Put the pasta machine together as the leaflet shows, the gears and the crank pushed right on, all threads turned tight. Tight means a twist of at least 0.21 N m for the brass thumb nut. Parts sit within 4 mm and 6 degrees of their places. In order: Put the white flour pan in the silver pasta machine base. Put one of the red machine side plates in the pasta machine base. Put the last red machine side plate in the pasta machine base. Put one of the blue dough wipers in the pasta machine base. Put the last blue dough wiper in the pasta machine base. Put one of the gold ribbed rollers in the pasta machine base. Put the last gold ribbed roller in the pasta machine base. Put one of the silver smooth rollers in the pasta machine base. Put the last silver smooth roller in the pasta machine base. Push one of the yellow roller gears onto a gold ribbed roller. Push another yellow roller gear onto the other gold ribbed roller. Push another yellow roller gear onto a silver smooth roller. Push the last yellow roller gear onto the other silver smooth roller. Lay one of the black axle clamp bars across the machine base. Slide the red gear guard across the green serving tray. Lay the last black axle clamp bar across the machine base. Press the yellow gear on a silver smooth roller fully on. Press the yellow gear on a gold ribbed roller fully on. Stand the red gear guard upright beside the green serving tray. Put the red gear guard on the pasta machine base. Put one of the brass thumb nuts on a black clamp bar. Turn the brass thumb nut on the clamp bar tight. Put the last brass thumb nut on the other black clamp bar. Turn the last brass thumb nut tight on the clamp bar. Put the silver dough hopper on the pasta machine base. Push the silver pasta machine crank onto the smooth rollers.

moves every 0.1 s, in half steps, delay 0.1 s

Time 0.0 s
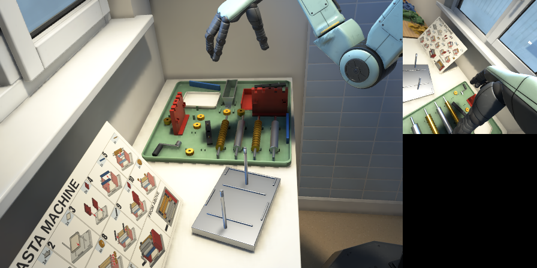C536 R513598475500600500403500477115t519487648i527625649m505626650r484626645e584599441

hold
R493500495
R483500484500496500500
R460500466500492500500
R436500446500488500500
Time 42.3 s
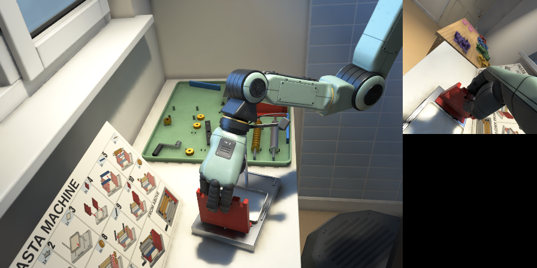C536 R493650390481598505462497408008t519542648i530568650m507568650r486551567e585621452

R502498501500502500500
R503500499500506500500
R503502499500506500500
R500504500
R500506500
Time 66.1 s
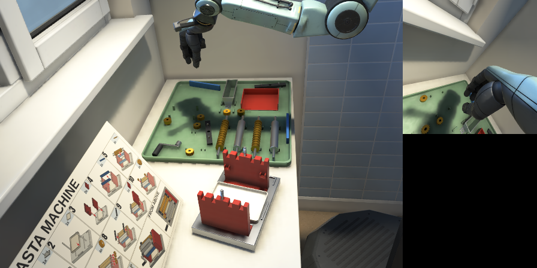C536 R478622523498600506465494593016t519539649i530573650m508574650r486548580e578582478

R509492603497554501500
R514492603496552500500
R520492603496552500500
R524492600496550500500
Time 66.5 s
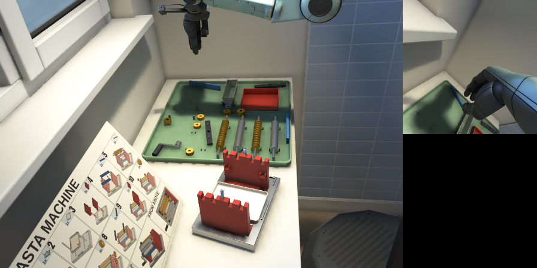C536 R480620545499600503505497600016t519539649i530573650m508574650r486548580e565573488

R525492592496546498500
R522494578498538499500
R516496552498526499500
R508496527500516500500
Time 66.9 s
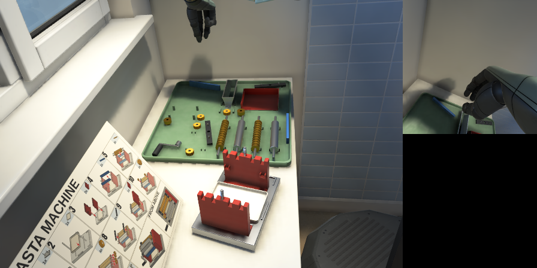C536 R485619566499600500540501592016t519539649i530573650m508574650r486548580e556561500

R503496510
R502500501500500500500
hold
hold
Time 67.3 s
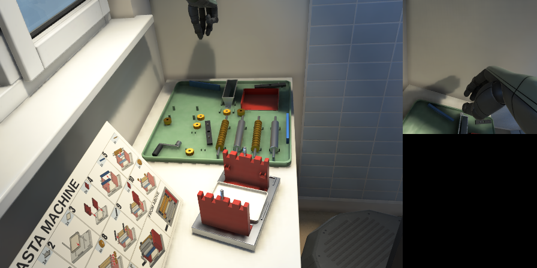C536 R486618570499600499546501589016t519539649i530573650m508574650r486548580e554558503

R500502500
R500510500e500508500
R500522500e500522500
R500534500e500534500
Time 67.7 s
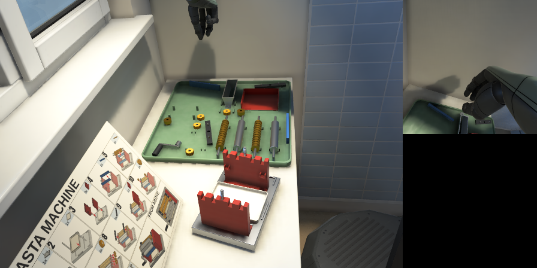C536 R486619570499600499546501589016t519539649i530573650m508574650r486548580e554558503

R500544500e498538499
R500548500e498538499
R498542499e498538499
R500538500e500540500
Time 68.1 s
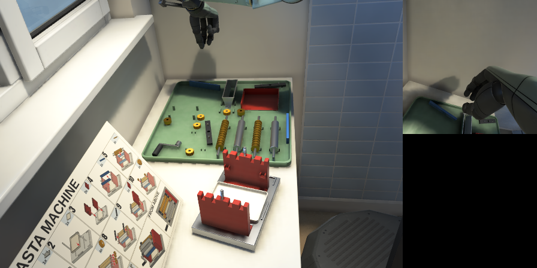C536 R486629570499600499546501589016t519539649i530573650m508574650r486548580e554566503

R500538500e500540500
R500538500e500540500
R500540500e500540500
R500540500e500540500
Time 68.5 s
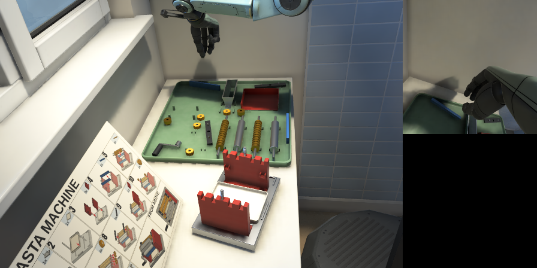C536 R486638570499600499546501589016t519539649i530573650m508574650r486548580e554575503

R501538498e500540500
R500538500e500540500
R502538501e500540500
R502538501e500540500
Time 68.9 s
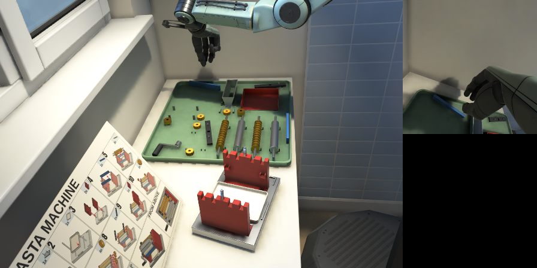C536 R486647569499600499546501589016t519539649i530573650m508574650r486548580e554584503

R500538500e500540500
R500534500e500540500
R500522500e500536500
hold
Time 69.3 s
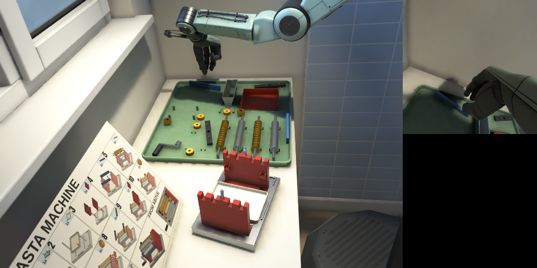C536 R486655570499600499546501589016t519539649i530573650m508574650r486548580e554593503

hold
hold
hold
hold
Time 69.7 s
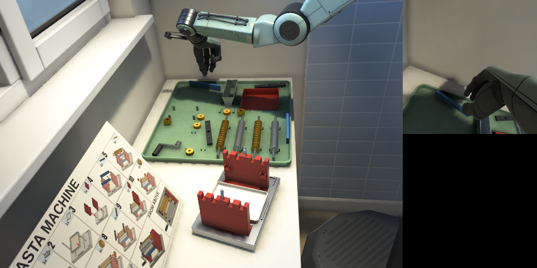C536 R486656570499600499546501589016t519539649i530573650m508574650r486548580e554595503

R500506500
R500512500
R500516500
R498516499
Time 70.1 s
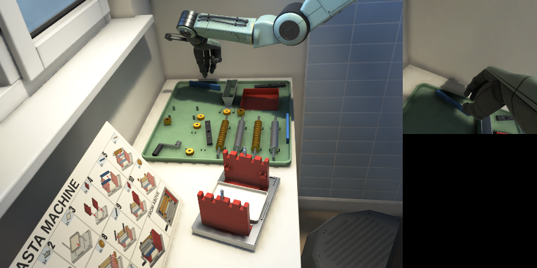C536 R486657570499600499546501589016t519539649i530573650m508574650r486548580e554595503

R501516498
R500512500
hold
R500502500
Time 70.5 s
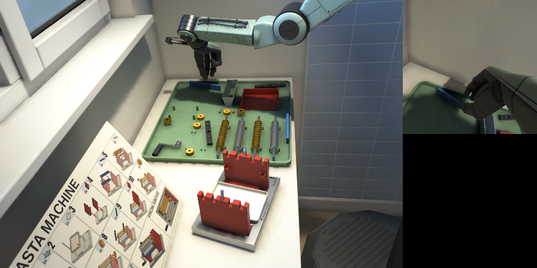C536 R486661569499600499546501589016t519539649i530573650m508574650r486548580e554595503

hold
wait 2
R501512498
R499524497501502498500
R499538497
